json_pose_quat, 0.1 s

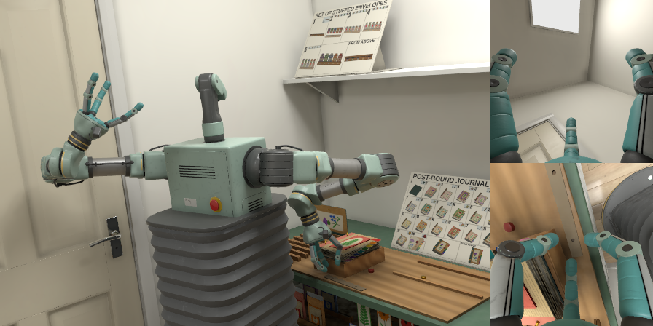R 295 -188 64, 9 -30 -95, -43 85 -30, 40, tips 0 -28 147, 24 14 147, -24 14 146. L -262 81 720, 53 -39 75, 43 -64 -64, 142, tips 0 82 147, 71 -41 147, -71 -41 147. Base. Camera -1236 -1199 756, 74 64 -17, 64 -76 -11
{"right": {"position": [0.295, -0.188, 0.064], "rotation": [0.008, -0.224, 0.962, -0.155], "gripper": 0.040, "thumb": [0.000, -0.028, 0.147], "index": [0.024, 0.014, 0.147], "middle": [-0.024, 0.014, 0.146]}, "left": {"position": [-0.262, 0.081, 0.720], "rotation": [0.307, -0.200, 0.292, -0.883], "gripper": 0.142, "thumb": [0.000, 0.082, 0.147], "index": [0.071, -0.041, 0.147], "middle": [-0.071, -0.041, 0.147]}, "base": [0.000, 0.000, 0.000]}

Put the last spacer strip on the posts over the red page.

{"right": {"position": [0.289, -0.215, 0.055], "rotation": [0.005, -0.250, 0.967, -0.058]}, "left": {"position": [-0.263, 0.080, 0.720], "rotation": [0.308, -0.200, 0.292, -0.883]}}
